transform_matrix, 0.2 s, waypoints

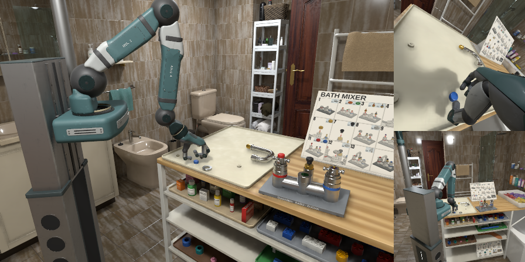R 414 79 899, 0 6 -100, 100 9 0, 19, tips 16 23 106, 17 71 108, 6 43 74. Base. Camera 358 -923 1359, 6 95 -31, 100 -8 -4
matrix: -0.088 0.996 -0.003 0.414 0.994 0.088 0.061 0.079 0.061 0.002 -0.998 0.899; gripper: 0.019; thumb: 0.016 0.023 0.106; index: 0.017 0.071 0.108; middle: 0.006 0.043 0.074
base: 0.000 0.000 0.000

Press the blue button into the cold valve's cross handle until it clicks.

matrix: -0.100 0.995 -0.004 0.414 0.993 0.100 0.061 0.084 0.061 0.003 -0.998 0.885; thumb: 0.017 0.023 0.106; middle: 0.006 0.044 0.074
